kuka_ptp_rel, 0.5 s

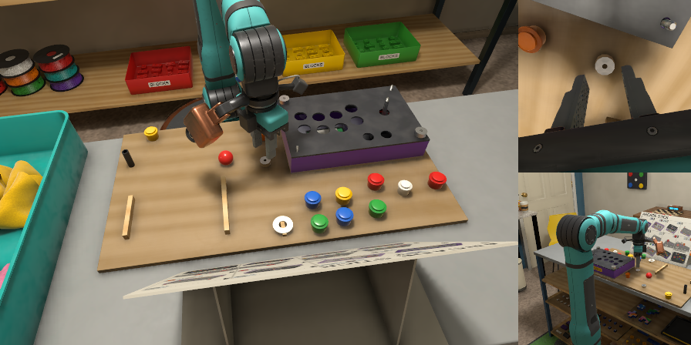R joints 10 -5 113 0 72 69, 576 -82 68, 0 0 -100, 98 19 0, 37. Camera 1074 -308 610, -61 25 -75, 45 89 -6

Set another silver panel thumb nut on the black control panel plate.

PTP_REL {A1 0.02, A2 0.75, A3 2.58, A4 0.01, A5 -3.32, A6 -0.04}
